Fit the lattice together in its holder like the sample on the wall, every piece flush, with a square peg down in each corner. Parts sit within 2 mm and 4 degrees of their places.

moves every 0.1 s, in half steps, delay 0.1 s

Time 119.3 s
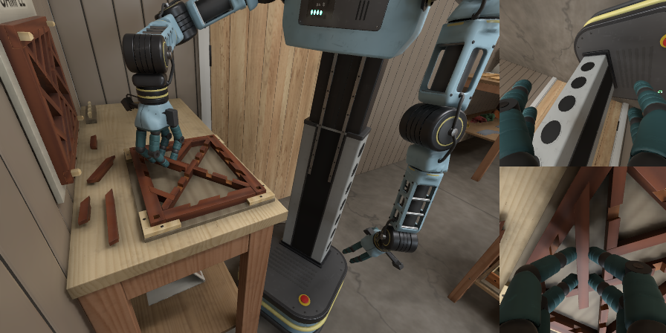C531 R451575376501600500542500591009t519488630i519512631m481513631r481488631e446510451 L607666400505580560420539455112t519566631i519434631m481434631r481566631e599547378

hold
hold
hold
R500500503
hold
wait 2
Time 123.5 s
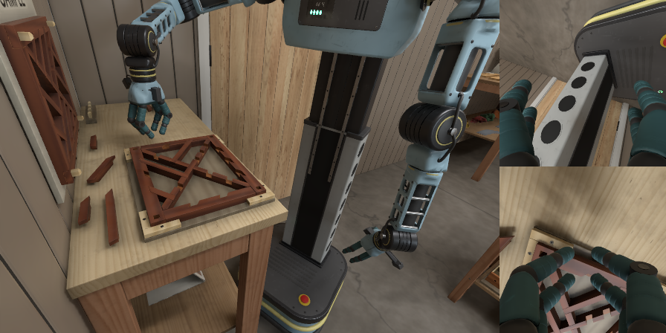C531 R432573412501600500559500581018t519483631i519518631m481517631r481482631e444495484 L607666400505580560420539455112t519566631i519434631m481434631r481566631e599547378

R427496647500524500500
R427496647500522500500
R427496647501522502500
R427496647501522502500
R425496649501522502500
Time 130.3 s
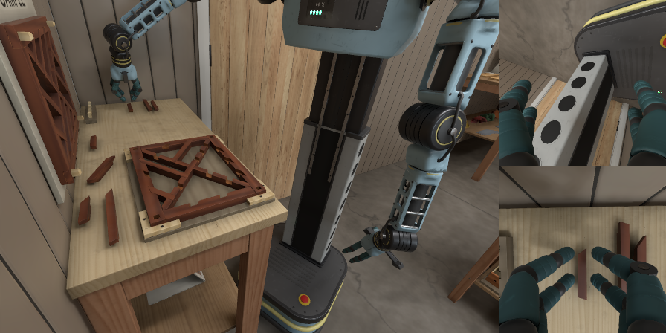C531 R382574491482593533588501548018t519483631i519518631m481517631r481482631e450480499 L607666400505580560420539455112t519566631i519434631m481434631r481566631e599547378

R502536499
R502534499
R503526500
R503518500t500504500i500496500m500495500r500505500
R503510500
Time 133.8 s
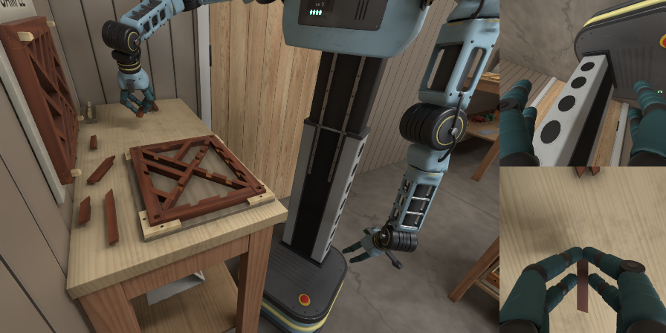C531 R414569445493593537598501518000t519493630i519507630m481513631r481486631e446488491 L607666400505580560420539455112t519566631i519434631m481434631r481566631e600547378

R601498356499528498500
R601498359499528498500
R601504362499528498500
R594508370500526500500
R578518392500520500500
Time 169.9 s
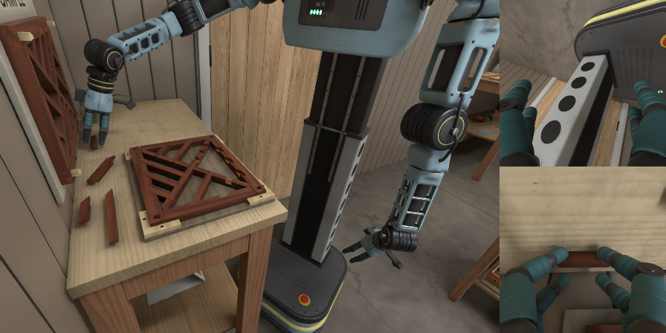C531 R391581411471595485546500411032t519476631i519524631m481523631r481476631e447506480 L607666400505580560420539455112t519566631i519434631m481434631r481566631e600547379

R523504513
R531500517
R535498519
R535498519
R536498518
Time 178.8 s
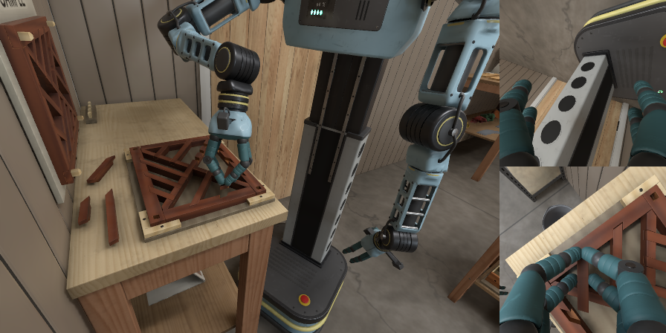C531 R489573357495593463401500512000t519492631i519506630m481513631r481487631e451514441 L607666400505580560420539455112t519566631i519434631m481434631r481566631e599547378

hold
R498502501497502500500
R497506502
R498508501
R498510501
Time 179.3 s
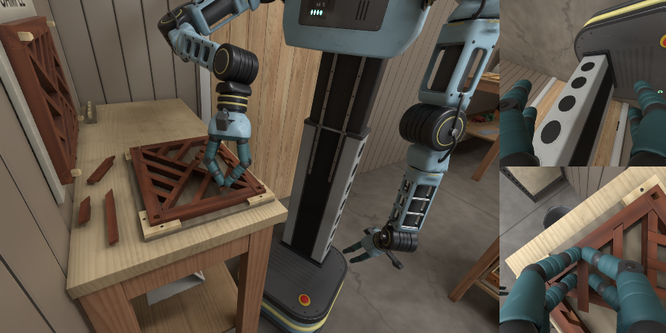C531 R489574357496593462401500512000t519492631i519506630m481513631r481487631e451514442 L607666400505580560420539455112t519566631i519434631m481434631r481566631e599547378

R500510500
R501512502
R501512502
R501514502
R501514502
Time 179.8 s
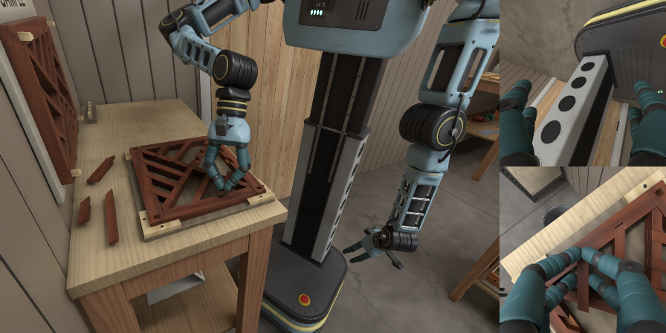C531 R489576356496593462401500512000t519492631i519506630m481513631r481487631e451515442 L607666400505580560420539455112t519566631i519434631m481434631r481566631e599547378

R501514502
R501512502
R500512503
R500510503
R501508502
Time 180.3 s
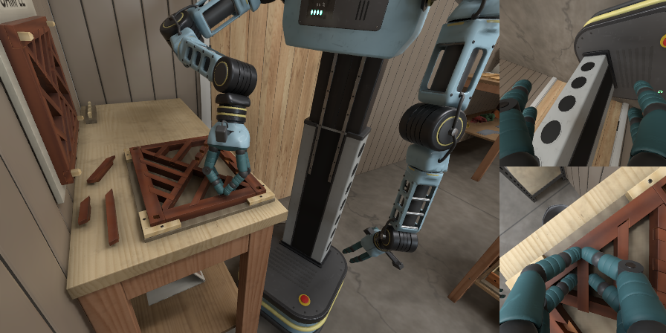C531 R489579357496593462401500512000t519492631i519506630m481514631r481487631e452516442 L607666400505580560420539455112t519566631i519434631m481434631r481566631e599547378

R501504502
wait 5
R500500503
hold
hold
hold
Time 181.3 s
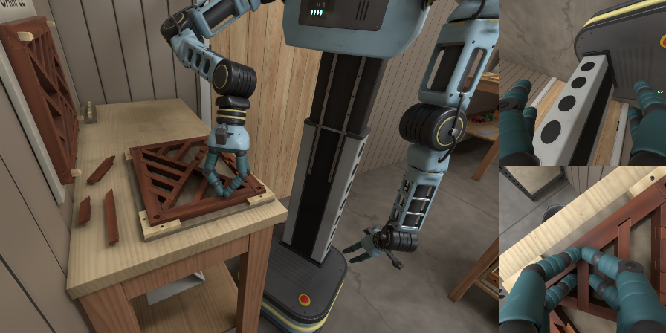C531 R489580357496592462401500512000t519492631i519506630m481513631r481487631e452516442 L607666400505580560420539455112t519566631i519434631m481434631r481566631e599547378

R500498503t500500499i500499499m500496499
Rt500496500i500504500m500499500r500501499
Rt500492500i500509500m500502500r500497500
Rt500492501i500511501m500503500r500496500
Rt500494501m500504500
Rm500503500
R501490502m500501500
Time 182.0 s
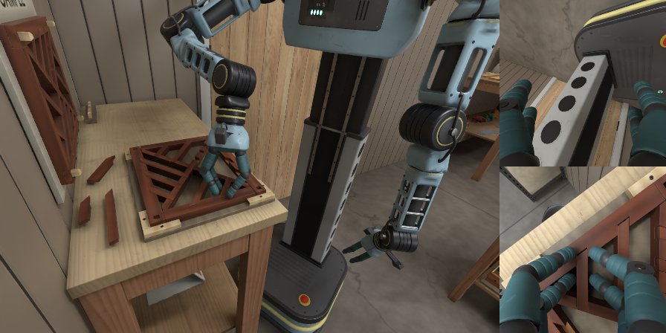C531 R489580357496592462401500512016t519484631i519516631m481517631r481483631e452516442 L607666400505580560420539455112t519566631i519434631m481434631r481566631e599547378

R501476502
R498462504500508497500t500503499i500496499m500497499r500503499
R489460506501520494500t500506498i500491497m500492497r500509497
R477464510502542486500t500502499i500497499m500498499r500503499
R460474513503568478500t500505499i500492498m500493498r500508498
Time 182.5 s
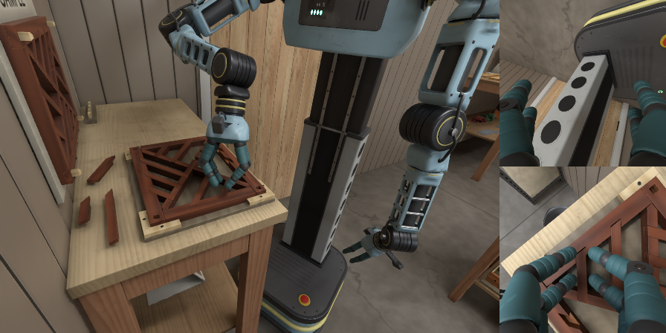C531 R487574357495593463402503522008t519487630i519511630m481513629r481488629e451514443 L607666400505580560420539455112t519566631i519434631m481434631r481566631e599547378

R448482517502590470500t500499501i500500501m500501501r500499501
R441490518502602466500t500503499i500495499m500496499r500504499
R436496519500608467500t500497501i500505502m500503502r500496502
R436500519500610470500
R436502522501610472500
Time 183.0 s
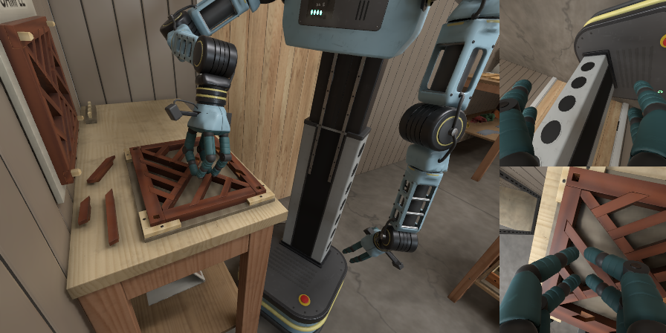C531 R476572360493594468436520574006t519488630i519510630m481512630r481489630e450516448 L607666400505580560420539455112t519566631i519434631m481434631r481566631e599547378

R436502522499612473500m500502501
R437502520498612474500
R436502519496612475500i500501500
R436502519496612475500
R435500520496612478500
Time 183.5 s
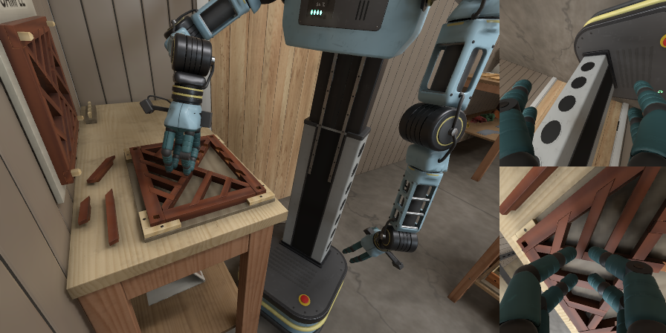C531 R463572364489596474513527595012t519486631i519514631m481514631r481486631e451519453 L607666400505580560420539455112t519566631i519434631m481434631r481566631e599547378

R436500522494612479500
R437502520494612482500
R437502520494612482500
R437502520492612483500
R436500519492612486500
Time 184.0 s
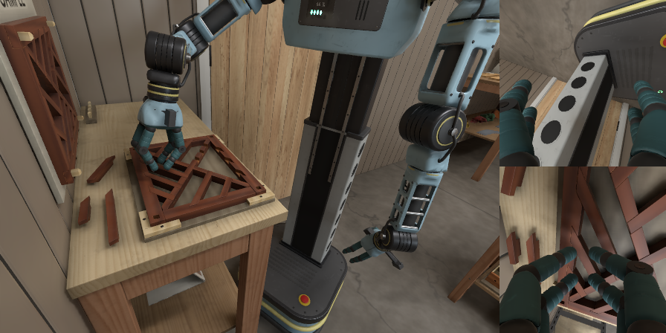C531 R449573369485597481581523555013t519486631i519515631m481514631r481486631e453521455 L607666400505580560420539455112t519566631i519434631m481434631r481566631e599547378

R437502520490614487500
R437500520490614490500
R437502520490614490500
R435500520488614491500
R436502519487614493500
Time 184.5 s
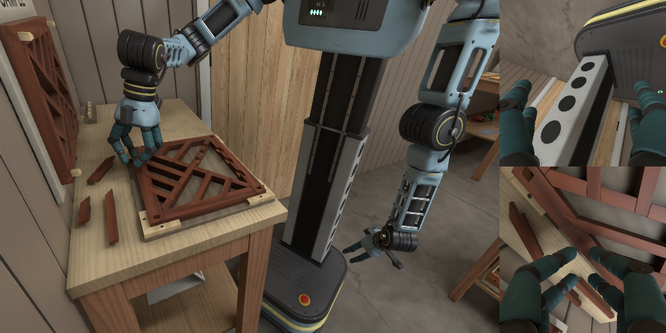C531 R436573373482598488596515477013t519486631i519515631m481514631r481486631e455524455 L607666400505580560420539455112t519566631i519434631m481434631r481566631e599547378

R437502520486612495500
R437502520486612498500e500498490
R439504519484612499500e496494488
R439508519484612499500
R445516517486600501500
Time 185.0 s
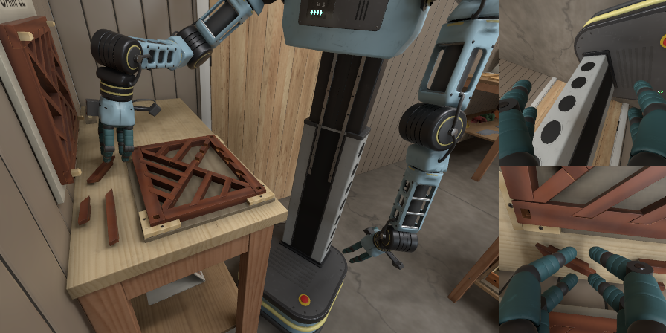C531 R422574376478597495549506413013t519486631i519515631m481514631r481486631e456524453 L607666400505580560420539455112t519566631i519434631m481434631r481566631e599547378

R458524515488578501500
R475524510491552502500
R489516506
hold
hold
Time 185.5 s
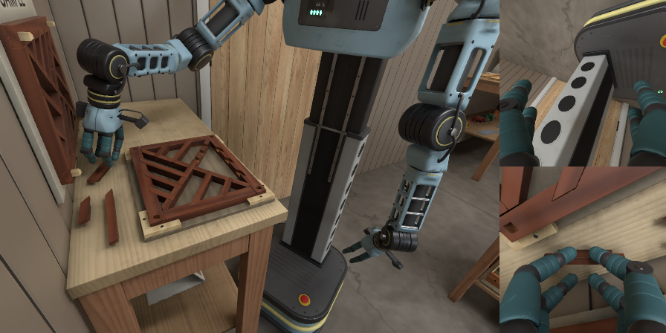C531 R415578379476597498506500400013t519486631i519515631m481514631r481486631e457525450 L607666400505580560420539455112t519566631i519434631m481434631r481566631e599547378

hold
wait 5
R496512495
R492524493
R492526493
R498520497
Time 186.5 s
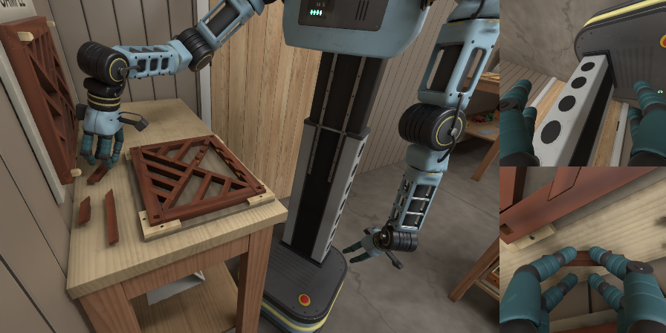C531 R414580378476597498506500400013t519486631i519515631m481514631r481486631e458526449 L607666400505580560420539455112t519566631i519434631m481434631r481566631e599547378

R510510500
R521506504
R528500504
R530500502
R522500503
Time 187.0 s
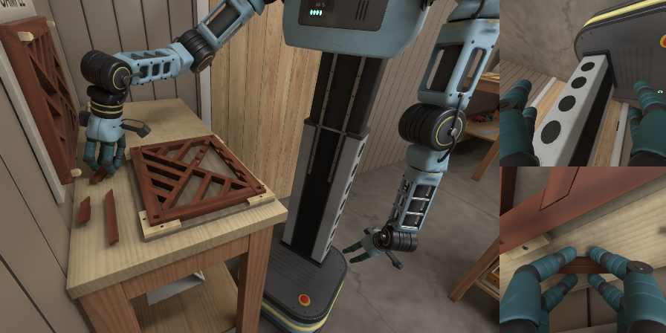C531 R416583378476597498506500400013t519486631i519515631m481514631r481486631e459527450 L607666400505580560420539455112t519566631i519434631m481434631r481566631e599547378

R514498502
R504492502
R498484501
R497472500
R498466501
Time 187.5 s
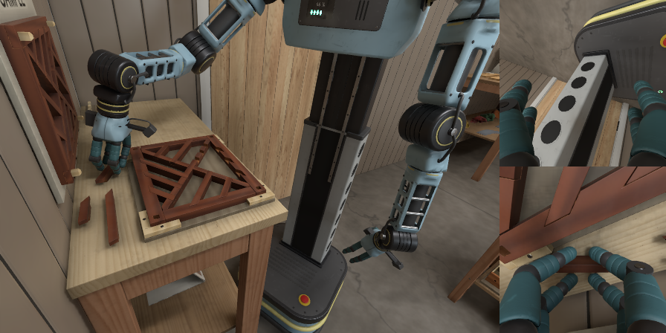C531 R419582378476597498506500400013t519486631i519515631m481514631r481486631e459527451 L607666400505580560420539455112t519566631i519434631m481434631r481566631e599547378

R501472502
R501484502
hold
hold
hold
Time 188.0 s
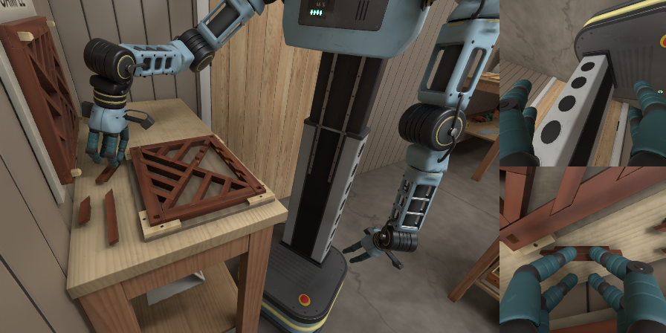C531 R418578378476597498506500400013t519486631i519515631m481514631r481486631e458526451 L607666400505580560420539455112t519566631i519434631m481434631r481566631e599547378

R502496503507486502500t500496500i500503500m500504500r500496500
R502494503516470501500
R502490503529444498500
R504488505541422494500e471458472
R502488506548406491500e463444465
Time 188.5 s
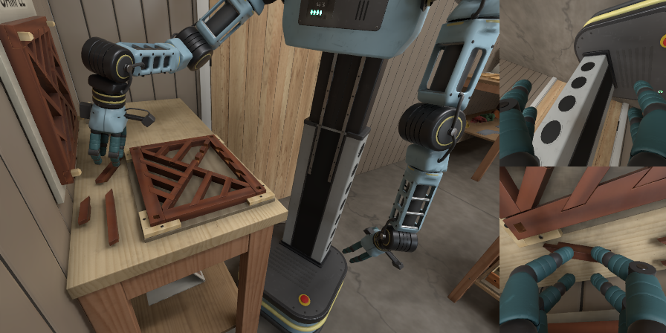C531 R419577378476597505532513406019t519482631i519517631m481518631r481482631e456523448 L607666400505580560420539455112t519566631i519434631m481434631r481566631e599547378

R502490509553398487500e470444460
R500490510555396483500 Le500500500
R502492509554396479500
R502492509553398474500
R502496509551404471500
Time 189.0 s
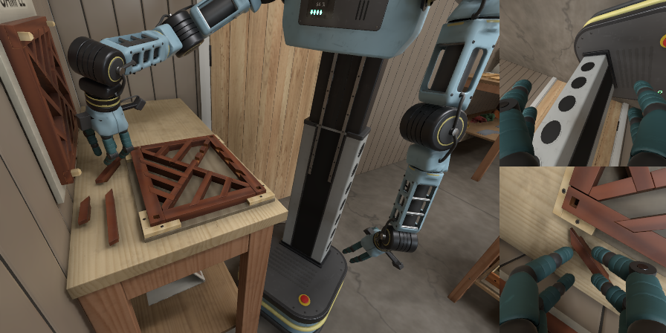C531 R419575380477595523583531454020t519482631i519518631m481518631r481482631e452515442 L607666400505580560420539455112t519566631i519434631m481434631r481566631e600547378

R502496506542420473500
R502498506531442478500
R502498503517466487500
hold
R502500503503494498500
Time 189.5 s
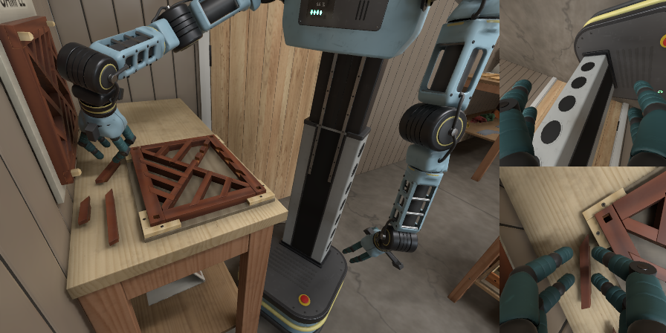C531 R419575381478591536598522505020t519482631i519518631m481518631r481482631e452511434 L607666400505580560420539455112t519566631i519434631m481434631r481566631e599547378

hold
hold
hold
R499512496
R497524492502502499500
R495534491
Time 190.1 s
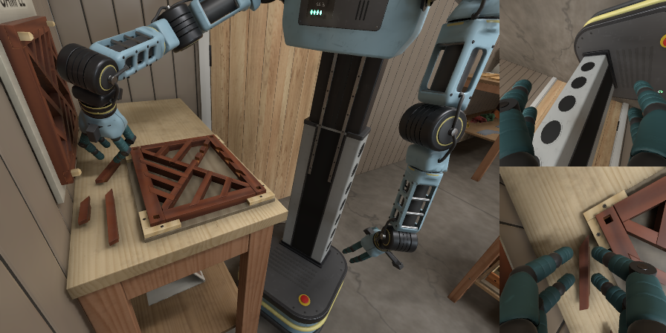C531 R418576381478591536598521506020t519482631i519518631m481518631r481482631e453511433 L607666400505580560420539455112t519566631i519434631m481434631r481566631e599547378

R495532494
R498526497
R500518500t500505500i500494500m500495500r500505500
R501512502
Rm500495500r500505500
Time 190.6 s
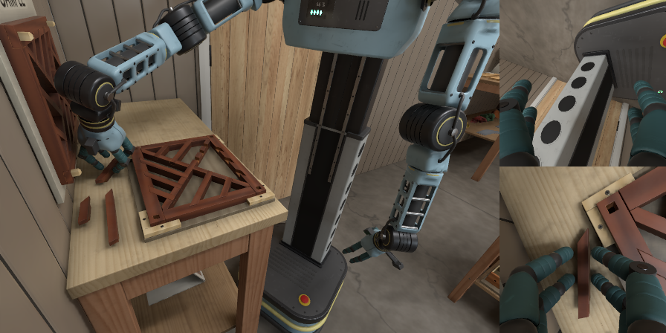C531 R418582380479590537598520505018t519482631i519517631m481518631r481483631e456512428 L607666400505580560420539455112t519566631i519434631m481434631r481566631e599547378

R501502502t500505500i500494500m500495500r500505500
Rt500505500i500494500m500501500r500501500
Rt500505500i500494500m500501500
Rt500505500i500494500
Rt500505500
